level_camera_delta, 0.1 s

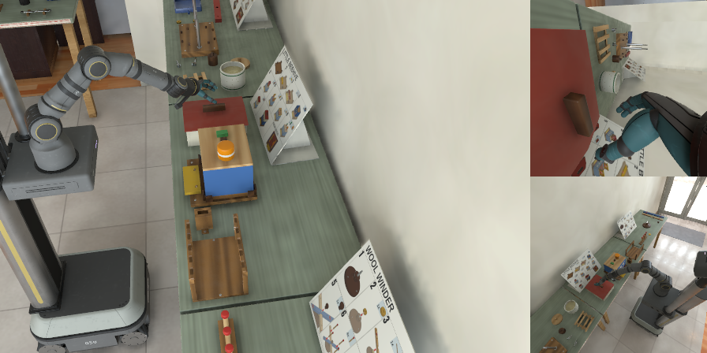R -204 1181 1715, 72 68 14, -10 -10 99, 66, tips 12 0 105, 18 78 105, 4 79 105. Base. Camera 1350, 0 69 73, 100 0 0

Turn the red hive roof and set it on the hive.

R493509501490494496501t500499500i500500500m500500500 B500500500
